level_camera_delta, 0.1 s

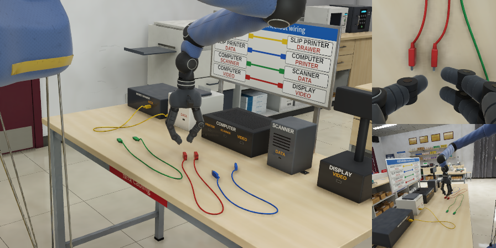R 14 554 1564, 0 100 0, -99 0 -16, 17, tips 0 -20 177, 15 19 178, -15 19 178. Base. Camera 1426, 1 31 95, 100 -4 0

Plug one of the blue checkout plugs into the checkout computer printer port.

R500501499501500500499t500500500i500500500m500499500 B500500500
